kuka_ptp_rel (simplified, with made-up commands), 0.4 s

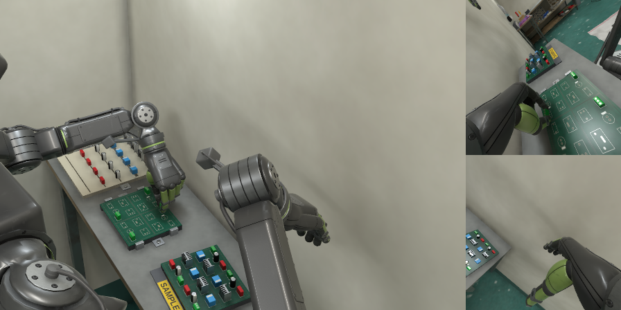R joints 65 67 -38 131 -111 98 -127, 411 -269 309, 0 0 -100, 100 0 0, 96, tips 15 -12 123, 21 106 124, 4 106 125, -13 107 122, -28 104 102. L joints 44 28 -34 67 81 -89 -80, 508 180 36, 0 -4 -100, 14 99 -4, 2, tips 14 -34 124, 18 -58 125, 7 -45 63, -10 -43 56, -22 -42 51. Torso joints 451. Base. Camera -88 -646 940, 57 57 -59, 73 -68 6

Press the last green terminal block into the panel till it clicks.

L: PTP_REL {A1 -1.21, A2 0.53, A3 0.93, A4 1.56, A5 -0.19, A6 1.53, A7 2.73}
L: GRIP(0.0)
L: SET_thumb({thumb_x -0.6, thumb_y 1.2, thumb_z 0.4})
L: SET_index({index_x -0.7, index_y -3.9, index_z 1.9})
